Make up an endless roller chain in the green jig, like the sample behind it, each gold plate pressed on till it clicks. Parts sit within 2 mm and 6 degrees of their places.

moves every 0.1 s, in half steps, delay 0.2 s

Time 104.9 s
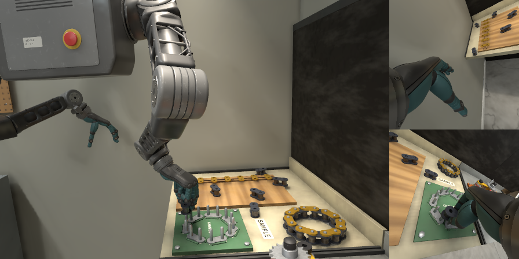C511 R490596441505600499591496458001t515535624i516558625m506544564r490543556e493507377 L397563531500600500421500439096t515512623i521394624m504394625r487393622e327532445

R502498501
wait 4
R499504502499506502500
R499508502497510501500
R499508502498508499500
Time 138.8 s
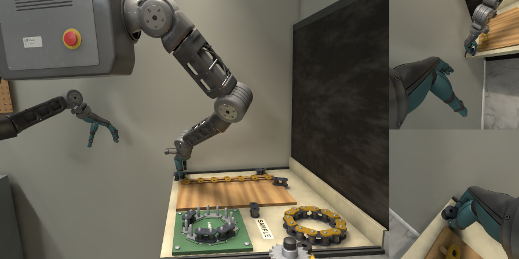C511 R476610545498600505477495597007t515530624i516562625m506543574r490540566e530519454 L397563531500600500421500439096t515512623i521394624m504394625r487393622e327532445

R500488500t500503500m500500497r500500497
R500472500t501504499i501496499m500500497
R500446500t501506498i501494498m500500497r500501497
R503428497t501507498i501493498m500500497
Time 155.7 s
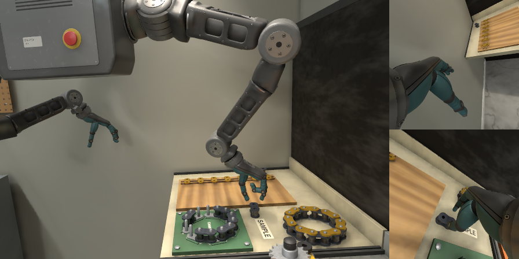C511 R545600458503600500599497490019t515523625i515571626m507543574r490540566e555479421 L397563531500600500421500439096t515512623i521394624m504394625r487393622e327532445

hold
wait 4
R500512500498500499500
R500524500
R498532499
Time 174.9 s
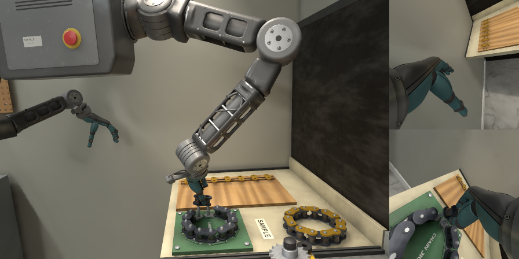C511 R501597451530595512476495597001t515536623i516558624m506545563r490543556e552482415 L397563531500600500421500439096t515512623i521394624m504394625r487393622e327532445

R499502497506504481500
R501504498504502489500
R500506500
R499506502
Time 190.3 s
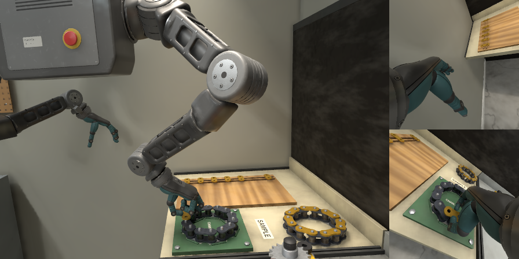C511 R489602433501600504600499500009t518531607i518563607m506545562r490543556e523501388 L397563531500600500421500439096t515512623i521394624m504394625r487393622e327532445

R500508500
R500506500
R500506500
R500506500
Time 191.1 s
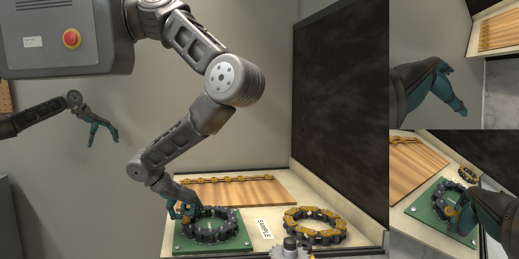C511 R489604433502600507600497503009t518531606i518563607m506545562r490543556e522503388 L397563531500600500421500439096t515512623i521394624m504394625r487393622e327532445

Rt500494501i500505500
Rt499494500i499505500m500499505r500498504
Rm500498507r500499505
Ri499502501m500499508r500499505
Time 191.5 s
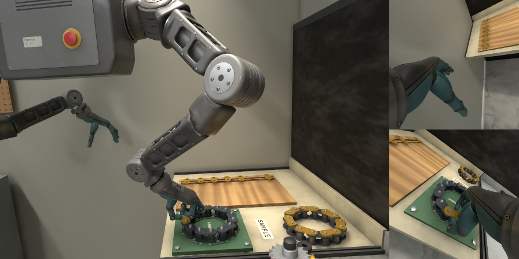C511 R489605433502600507600497503013t518527607i518566607m506545562r490543556e522503388 L397563531500600500421500439096t515512623i521394624m504394625r487393622e327532445

R500498500m500500506r500499505
R500490500m500500505r500499505
R499476502r500499504
R500462508
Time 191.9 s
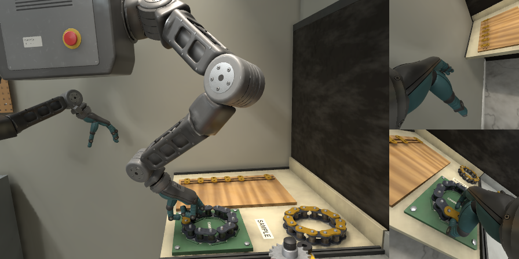C511 R489604433502600507600497503018t517524606i517570608m506544571r490541562e522503388 L397563531500600500421500439096t515512623i521394624m504394625r487393622e327532445

R500454519e517488505
R500466542e510504514
R498482568498500499500e496526520
R496494595e483546526
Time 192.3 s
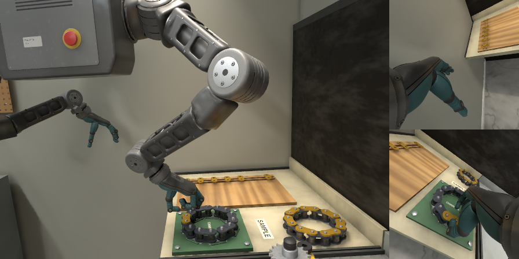C511 R489597435502600507600497503018t517523606i517570608m506543574r490540566e524500388 L397563531500600500421500439096t515512623i521394624m504394625r487393622e327532445

R497500612497500501500e476558537
R499500619e473562546
R498500621498500499500e470564556
R496500620498500499500e468564563
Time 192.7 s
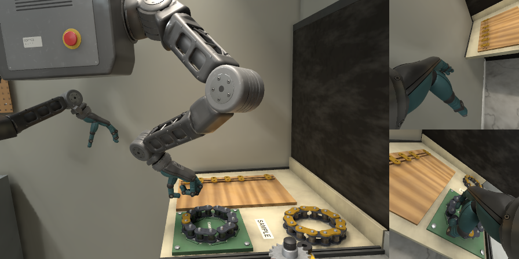C511 R488595453502600505600498503018t517523606i517570608m506543574r490540566e521509394 L397563531500600500421500439096t515512623i521394624m504394625r487393622e327532445

R498502623e466560571
R498500623497500501500e466556577
R498500621e466550584
R498500621e467544588
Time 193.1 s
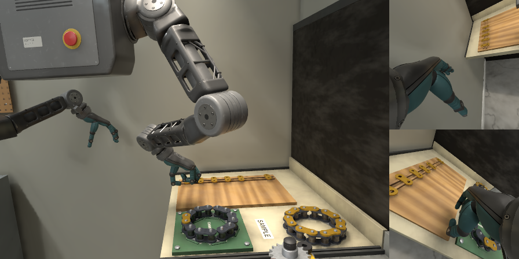C511 R488595480502600504600498503018t517523606i517570608m506543574r490540566e514522407 L397563531500600500421500439096t515512623i521394624m504394625r487393622e327532445

R499500619499502502500e467536592
R497500612497502501500e468528591
R498500602e470518583
R497506577e478512564
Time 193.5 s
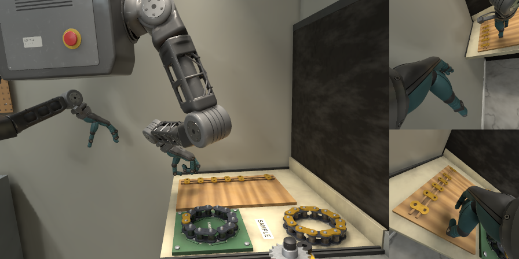C511 R487595506501600502600499503018t517523606i517570608m506543574r490540566e507532426 L397563531500600500421500439096t515512623i521394624m504394625r487393622e327532445

R499514550
R501528523
R500538508
R500534500
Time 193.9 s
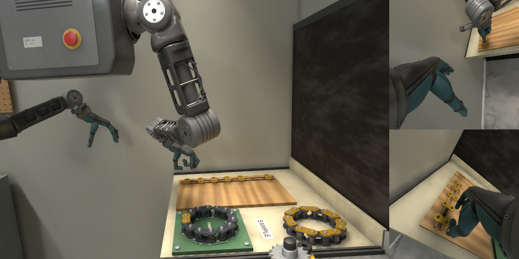C511 R486596523501600501600499503018t517523606i517570608m506543574r490540566e502535441 L397563531500600500421500439096t515512623i521394624m504394625r487393622e327532445

R500522500
R500510500
R500504500
hold
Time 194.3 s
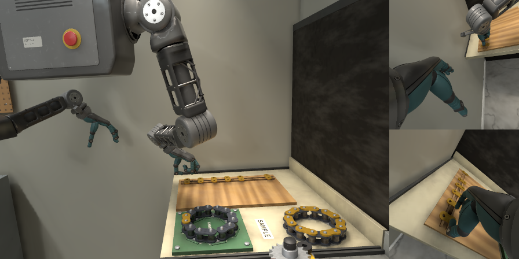C511 R486603524501600501600499503018t517523606i517570608m506543574r490540566e500536442 L397563531500600500421500439096t515512623i521394624m504394625r487393622e327532445

hold
hold
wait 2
R500510500
R500520500498502499500
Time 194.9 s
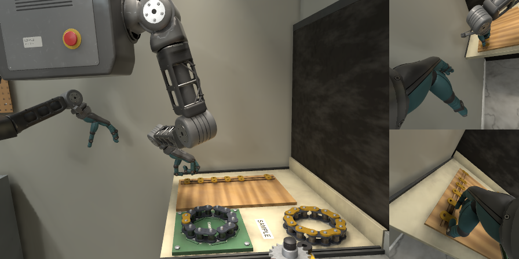C511 R486603524501600501600499503018t517523606i517570608m506543574r490540566e500536442 L397563531500600500421500439096t515512623i521394624m504394625r487393622e327532445

R500526500
R500528500i500499500
R500524500t500503499i500497499m500500499r500500499
R500516500t500505500i500495500m500500501r500499500
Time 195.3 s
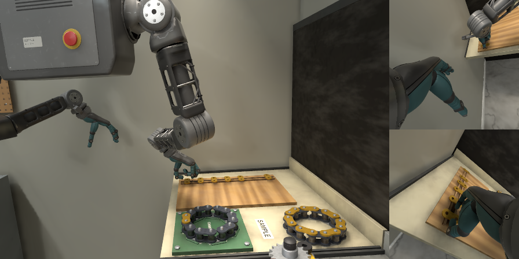C511 R486608524501600500600499502018t517523606i517570608m506543574r490540566e498536443 L397563531500600500421500439096t515512623i521394624m504394625r487393622e327532445

Rt500508500m500500501
Rt500502499i500498499m500500499r500500499
Rt500501500i500496500m499500500r500501500
Rt500506500i500495500m499500500
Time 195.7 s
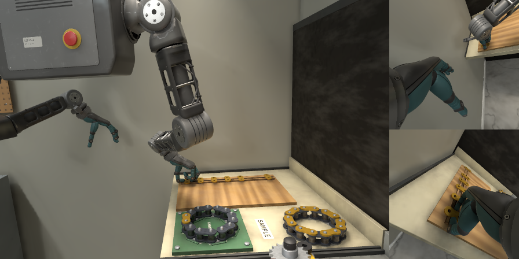C511 R486611524501600500600499502010t517529606i517565608m506543575r490540566e497536444 L397563531500600500421500439096t515512623i521394624m504394625r487393622e327532445

Rt500502501m500500501r500500501
Rt500499500i500499500
Rt501501498i501496497m500500499r500500499
Rt501505497i501494496m500500497r500500497
Rt501507497i501493497
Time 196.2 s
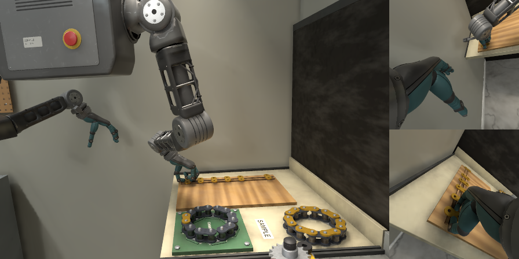C511 R486610524501600500600499502008t517530607i518563608m506543574r490540566e497536444 L397563531500600500421500439096t515512623i521394624m504394625r487393622e327532445

R500498500m500500497r500500497
R500488500t500507497i501492497m500500497r500500497
R500472500m500500497
R500450500m500500497r500500497e516496496
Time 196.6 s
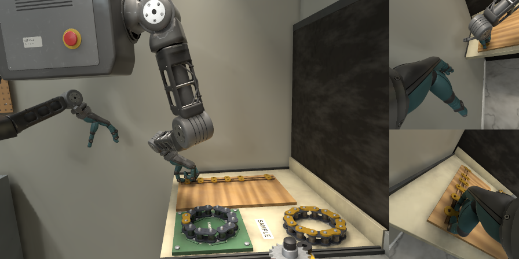C511 R486610524501600500600499502008t518530606i518563608m506543571r490540563e497536444 L397563531500600500421500439096t515512623i521394624m504394625r487393622e327532445

R500432500500498500500
R501438490500490500500m500500497r500501497
R502456473499480502500
R504478453499464502500m500500497r500501498
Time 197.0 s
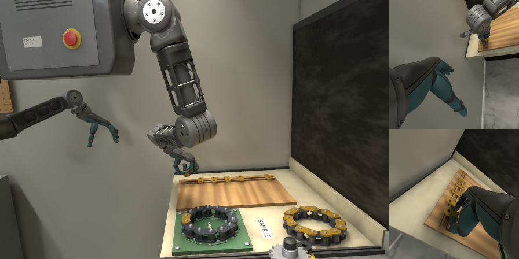C511 R486600524501600501600499502008t518530606i518563608m506543567r490540559e500535442 L397563531500600500421500439096t515512623i521394624m504394625r487393622e327532445

R508492442500448500500
R509498430500440500500e594446433
R509500423499436502500m500501499r500501499e603430438
R510500421499434502500e603418446
